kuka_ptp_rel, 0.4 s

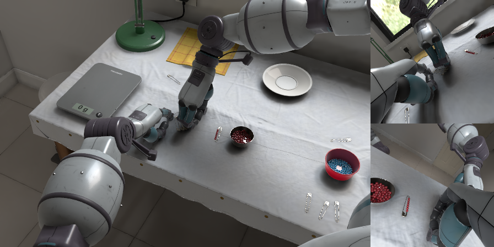R joints -15 106 23 85 149 -63 -101, 625 -567 -1, 0 4 -100, 17 98 4, 0, tips 24 48 133, 28 67 135, 8 54 91. L joints 109 -7 -88 65 88 -36 -20, 701 -467 -11, 3 -26 -97, -9 96 -26, 0, tips 44 -95 117, 40 -137 149, 8 -50 80. Torso joints 289. Camera 283 187 877, 30 -61 -73, -89 -45 1

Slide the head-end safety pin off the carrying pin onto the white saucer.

R: GRIP(0.1)
R: SET_middle({middle_x -0.2, middle_y 0.3, middle_z -4.2})
